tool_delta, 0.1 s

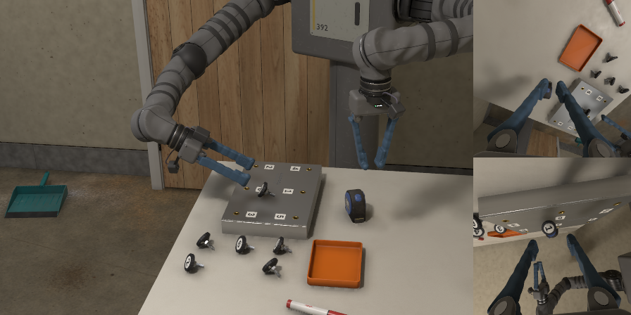R -20 869 1638, 87 48 -12, 14 -1 99, 65. L 256 772 1474, -1 100 0, -99 -1 -15, 18. Camera 1776, -2 45 89, 100 5 0

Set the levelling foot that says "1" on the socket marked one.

R508498507502499500500 L502498499501501500500
